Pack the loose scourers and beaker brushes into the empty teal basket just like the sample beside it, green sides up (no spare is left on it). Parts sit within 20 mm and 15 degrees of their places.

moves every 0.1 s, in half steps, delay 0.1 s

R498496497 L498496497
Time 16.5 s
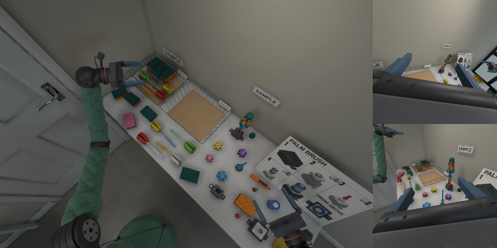C567 R572684252466516593592484537110e564755108 L446647374597513521522489403110e356753324

R498494497 L498494497
R499488498e500492507 L500488496e502492499
R499480498e498484508 L500478496e502482499
R498470497e497474507 L498468497e502472499
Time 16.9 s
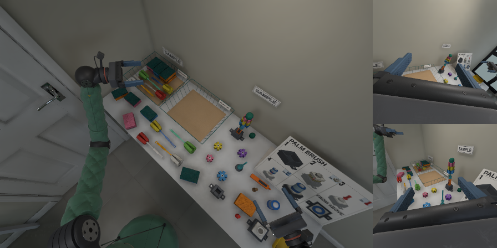C567 R572682253466516593592484537110e564753108 L446645374597513521522489403110e356751324

R500462496e499466505 L498460497e502466499
R500454496e500458507 L500452496e501458502
R498446497e502454511 L501446497e499450503
R498442497e502450511 L499442498e499446505
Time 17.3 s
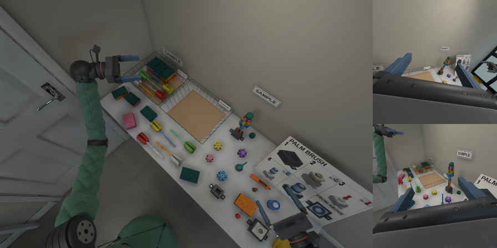C567 R572674252466516592592484537110e564747108 L446638374597513521522489403110e356745324

R499446498e502452511 L498444497e499450503
R501452497e500456507 L498450497e501456502
R501454497e500458507 L500452496e502458499
R498454497e500458507 L500454496e502458499
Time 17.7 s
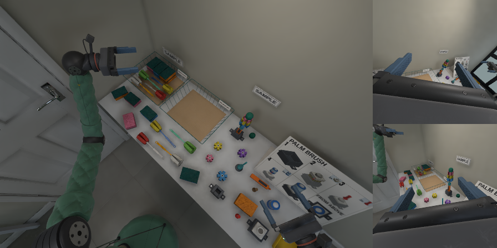C567 R572664252466516592592484537110e564736108 L446627374597513521522489403110e356734325

R498456497e498460508 L498456497e502460499
R498454497e500458507 L498454497e502458499
R498456497e500460507 L498454497e502460499
R498454497e501458509 L500452496e501456502
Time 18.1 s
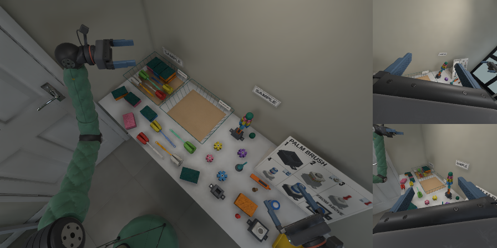C567 R572655253466516592592484537110e564727108 L446618374597513521522489403110e356726325

R500456496e499460510 L498454497e500460500
R501456497e498460508 L498456497e502460499
R499456498e498458508 L498454497e502460499
R498452497e500456507 L500452496e501456502
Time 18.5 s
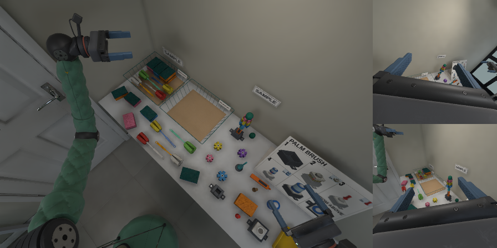C567 R572646253466516592592484537110e564718108 L446609374597513521522489403110e356717325

R500454496e500458507 L500454496e500458500
R500456496e498460508 L500456496e502460499
R498456497e498458508 L498454497e502458499
R498452497e499456510 L498450497e501456502
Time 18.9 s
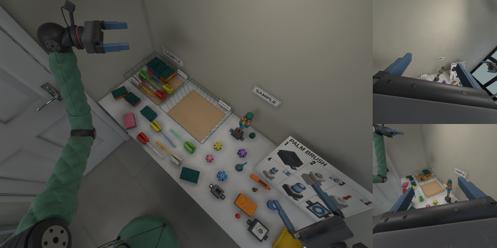C567 R572637252466516592592484537110e564709108 L446600374597513521522489403110e356708325

R498456497e499460510 L498454497e501458502
R500456496e499460510 L500456496e501460502
R500456496e499460510 L500456496e502460499
R500456496e498458508 L499456494e502460499
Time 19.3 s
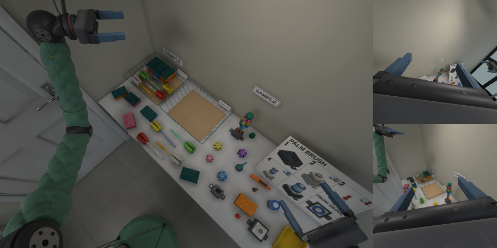C567 R572626252466516592592484537110e564698108 L446590374597513521522489403110e356696325

R498456497e498458508 L497454495e502458499
R498458497e498458508 L498456497e502460499
R498462497e497462507 L498462497e502464496
R498472497e497472507 L500472496e502474496
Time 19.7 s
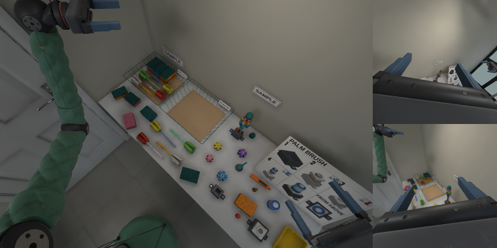C567 R572619252466516592592484537110e564691108 L446583374597513521522489403110e356690324

R499482498e498484508 L500480496e502484499
hold
hold
R500496496
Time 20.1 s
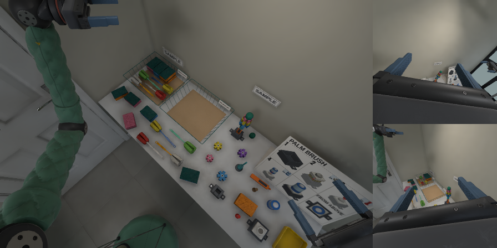C567 R572617253466516593592484537110e564687108 L446580374597513521522489403110e356686324

hold
hold
hold
L502496492502502499500
L511496487504504500500e500500500
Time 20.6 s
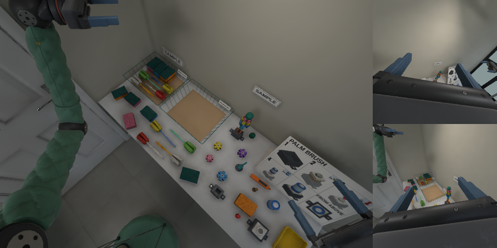C567 R572617253466516592592484537110e564687107 L446580374597513521522489403110e356686324

L523494479508508498500e496498500
L532492469511514495500e493496500
L542492458515518493500e490496499
L552492447515522491500e487496498
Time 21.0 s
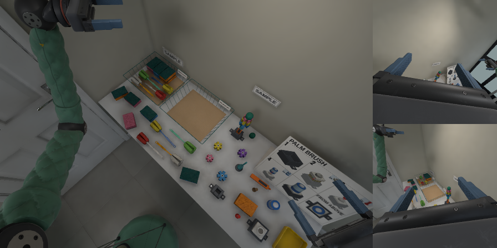C567 R572617253466516592592484537110e564687108 L450580370598511516516494402110e355686324

L559496439518524487500e487496498
L563498431518526484500e485496498
L565498425517526482500e485494498
L567502422515528479500e483492499
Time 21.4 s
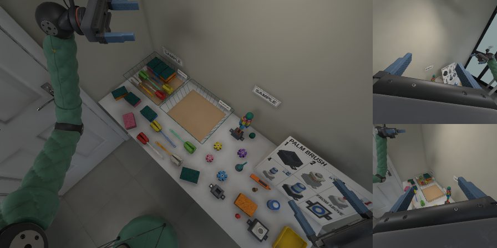C567 R572617253466516592592484537110e564687108 L463579358600501500499506400110e352685323

L567506417513528476500e480492498
L565512418509524473500e482492497
L562516425504520472500e479490496
L559524431499516472500e479490496
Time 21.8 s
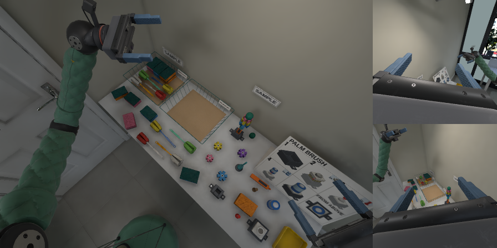C567 R572617253466516592592484537110e564687108 L478581342597486480483517403110e347683322

L555530441493510474500e480490498
L554540453488502477500e483490499
L552554466483494480500e482492497
L551568476480488486500e484492496
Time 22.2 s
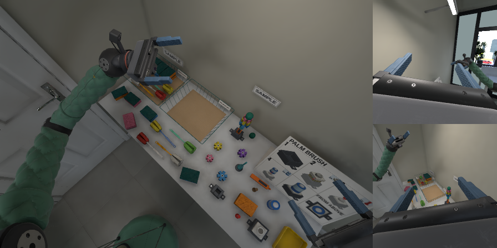C567 R572617253466516592592484537110e564687108 L490588330591467475479517404110e341680321

L548584487478482495500e485490498
L546604495477476505500e485488498
L541622498478472514500e486490499
L535636500479472522500e487486501
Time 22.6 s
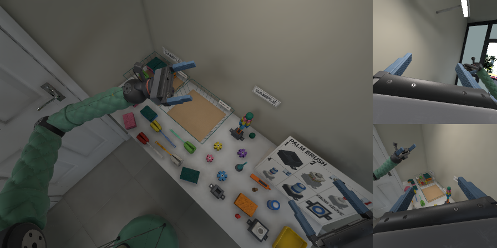C567 R572617253466516592592484537110e564687108 L501607328591460492492502400110e335678320

L527654498479470531500e485484502
L515662493483472538500e487482501
L504672484487476543500e488480503
L491670477489478547500e490478506
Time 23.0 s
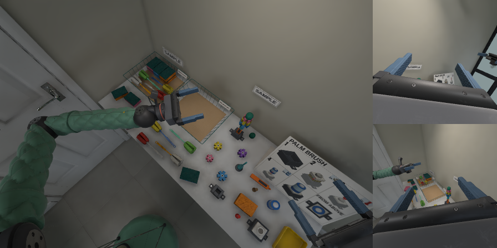C567 R572617253466516592592484537110e564687108 L507640328597481517515488402110e330676319

L480668470491482550500e492478507
L469660465492488552500e494476509
L463644462493492551500e496480509
L456630459494494548500e498484508
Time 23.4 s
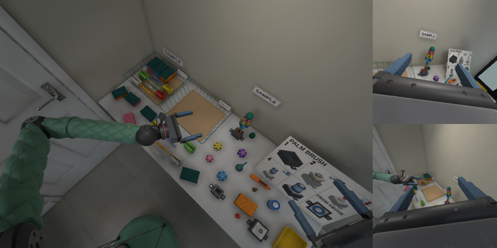C567 R572616253466516592592484537110e564687108 L504676323594516530532489406110e326673318

L454612460495498543500e500484507
L458590465496500535500e502486508
L462570469496500528500e505490509
L470552474497502523500e507494508
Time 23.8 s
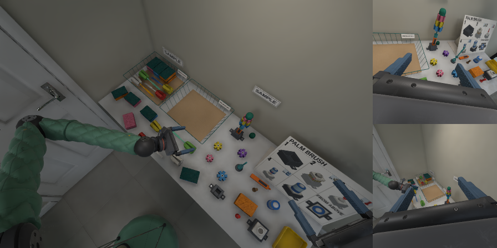C567 R572617253466516592592484537110e564687108 L495701315584545531536497407110e324670318

L480530482499502514500
L489512490
L496502493499500503500
hold
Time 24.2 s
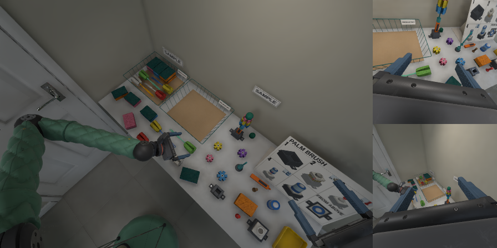C567 R572617253466516592592484537110e564687108 L490709312579554530536500407110e323669318

hold
hold
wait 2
L498492497
hold
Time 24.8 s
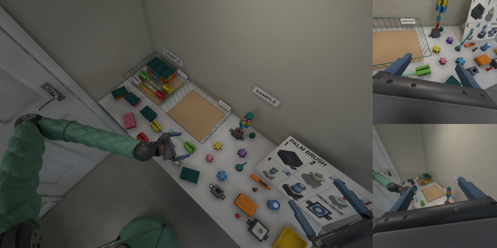C567 R572617253466516592592484537110e564687108 L490709311578555530536500407110e324669318

hold
L496496498
hold
hold
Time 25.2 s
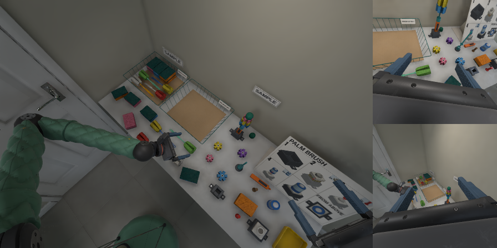C567 R572617253466516592592484537110e564687108 L490709311578555530536500407110e324668319

B502500505
B505500516
B509500529
B513501541
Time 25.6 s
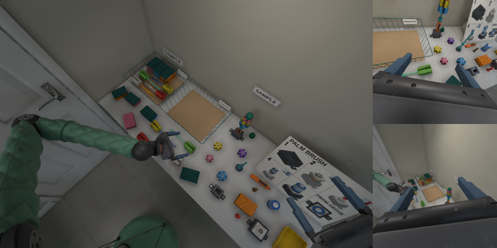C567 R571616256464516592591484539110e565687112 L488708313578555532538500407110e321668317

B517501552
B519501561
B522501570
B523502575
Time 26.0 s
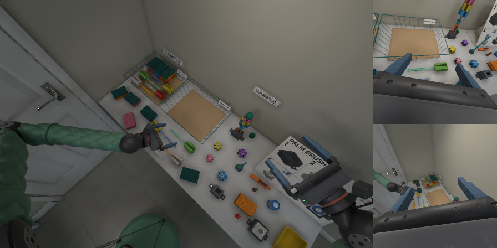C567 R560617284450516585584484552110e575687140 L469709328572555543551500414110e303668307

B524502578
B524502577
B524502574
B523502572
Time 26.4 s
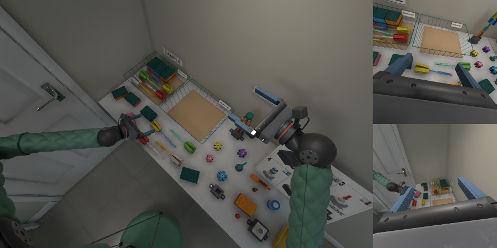C567 R535617320433516572571484569110e582687183 L436709343561555557569500427110e279668287

B519501562
B517501555
B513501542
B509500530
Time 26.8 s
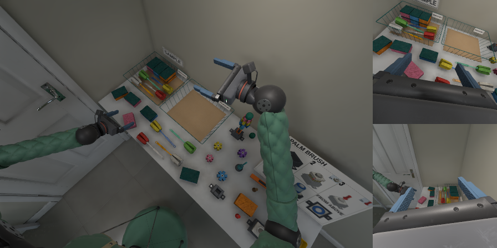C567 R507617347420516558556484581110e580687221 L406709351549555568581500442110e263668265

B505500517
L502496496
hold
hold
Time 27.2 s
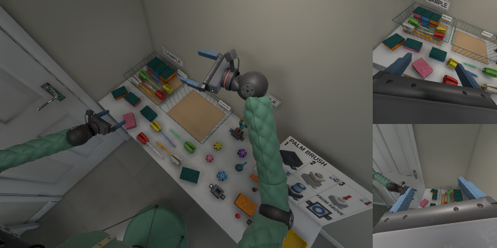C567 R498616354417516554551484584110e577687232 L397709352545555571585500447110e259668258

hold
B500500500
hold
R497500495502500496500
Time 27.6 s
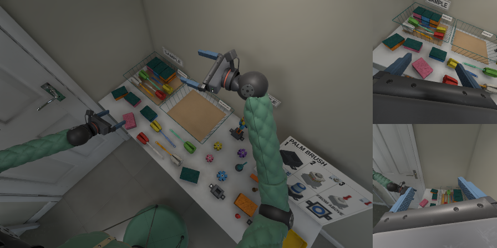C567 R498617354417516553551484584110e577687233 L397709352545555571585500447110e259668258

R494504494505498492500
R490506492509498488500
R487508494512496486500
R482512494513496483500
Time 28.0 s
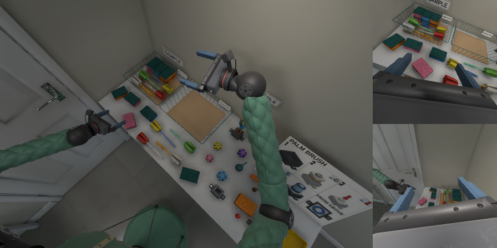C567 R496618353417519553550478584110e578687233 L397709352545555571585500447110e259668258

R480518494515494479500
R476520491518492472500
R475522490521492469500
R471526487524490467500
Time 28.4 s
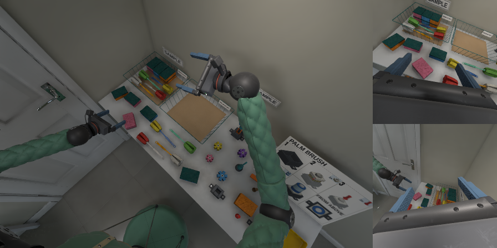C567 R492622353419526552541462583110e578685234 L397709352545555571585500447110e259668258

R471528487527488463500
R468532486527484460500
R470536485531482458500
R469540484531480455500
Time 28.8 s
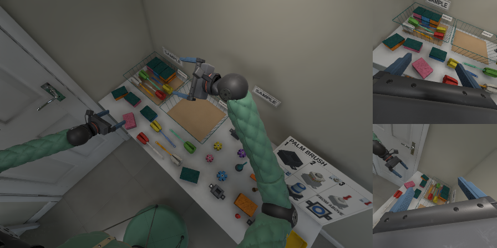C567 R485628351422537551520438576110e579682235 L397709352545555571585500447110e259668258

R471540483532478452500
R472542482534476449500
R474546481535474446500
R476546480535470446500e503480512
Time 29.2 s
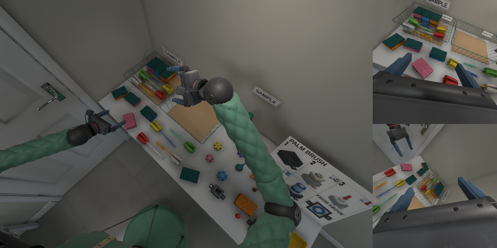C567 R479638348430551550484421559110e581679236 L397709352545555571585500447110e259668258

R478548479534466444500e501482513
R481550476535464441500e501482513
R485548476535462441500e503478512
R487548475532460441500e505478511
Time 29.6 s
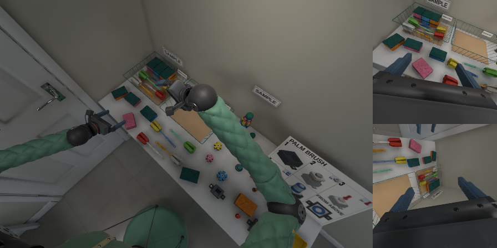C567 R474649344442565550440425528110e582674238 L397709352545555571585500447110e259668258

R492548475533458438500e505476511
R495548473531456436500e505476511
R499546472530454437500e503478510
R502542473525452438500e503478510
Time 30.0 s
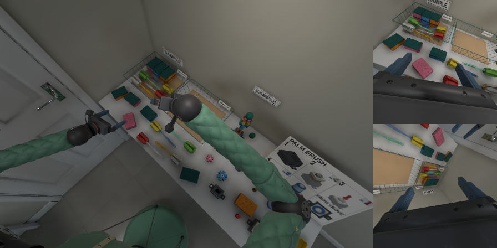C567 R471660340459575551410458489110e584669239 L397709352545555571585500447110e259668258

R505542474524452436500e503476510
R507538473523452437500e503476510
R510538470520450436500e503476510
R512534469517450436500e503476510
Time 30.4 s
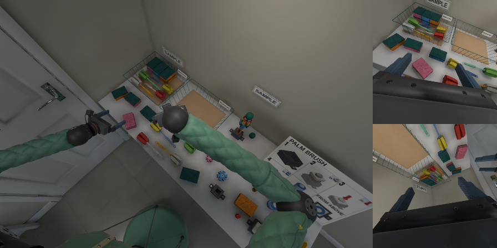C567 R472669335477580555412506453110e586664240 L397709352545555571585500447110e259668258

R513530471515452437500e503476510
R515528470513450436500e504476507
R518526472509452438500e504478507
R517524471509452438500e505480504
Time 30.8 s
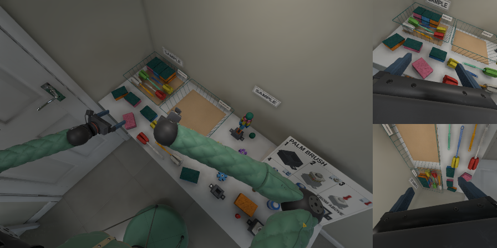C567 R475677329494581559447547429110e587659241 L397709352545555571585500447110e259668258

R520520471507456439500e505482504
R520516471506458440500e505480504
R518514472503460444500e505480504
R518512472502460445500e505478504
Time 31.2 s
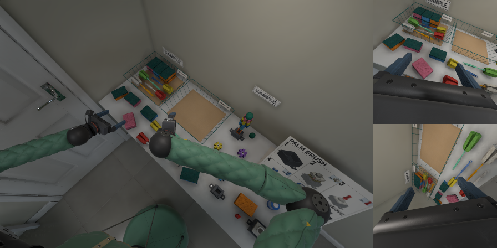C567 R479682324509577564498564423110e589654241 L397709352545555571585500447110e259668258

R518510472500462446500e505478504
R518508472499466449500e502484503
R517506473499468452500e504484502
R516504476498470454500e505484501
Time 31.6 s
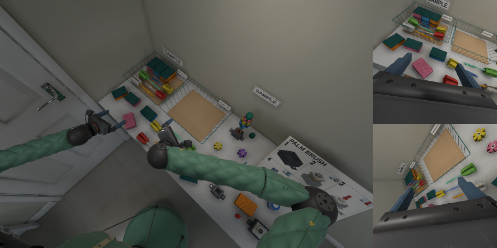C567 R483685318521569569549554431110e591648241 L397709352545555571585500447110e259668258

R516502476497474457500e505486501
R517502478497476460500e503488501
R515502479498478462500e503488501
R514498480498480466500e503488501
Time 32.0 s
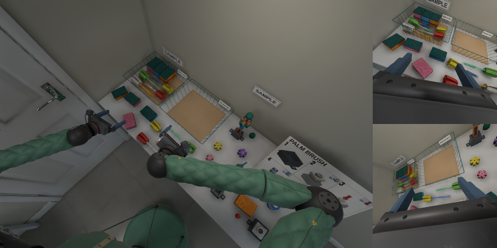C567 R486686314527564572573535441110e592646241 L397709352545555571585500447110e259668258

R512498481497482469500e503488501
R510500482497484472500e503492501
R510498485497488476500e501492502
R508498486497490480500e501494502
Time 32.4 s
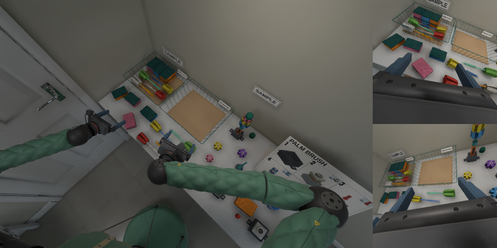C567 R488686310531558575587515452110e593643240 L397709352545555571585500447110e259668258

R507496489500490484500e500492500
R505498490499492487500e500498500
R505496492498496489500e501498502
R503498493499498494500
